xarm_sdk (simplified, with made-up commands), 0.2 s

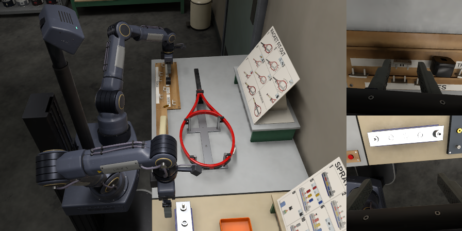R 307 -386 346, 0 0 -100, 0 -100 0, 110. L 349 634 49, 0 -1 -100, -6 -100 1, 44. Base. Camera 322 -901 1231, 2 70 -72, 100 -5 -3
right.set_servo_cartesian([306.6, -385.6, 345.8, -180.0, 0.2, 0.0])
right.set_gripper_position(850)
left.set_servo_cartesian([349.1, 633.9, 49.1, 179.6, 0.2, -3.3])
left.set_gripper_position(339)
base.move(0.0, 0.0, 0.0)

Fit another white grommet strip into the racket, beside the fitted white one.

right.set_servo_cartesian([306.8, -385.8, 345.6, -180.0, 0.2, 0.0])
left.set_servo_cartesian([347.7, 637.9, 43.1, 180.2, -0.1, -2.8])
base.move(0.0, -0.1, 0.0)
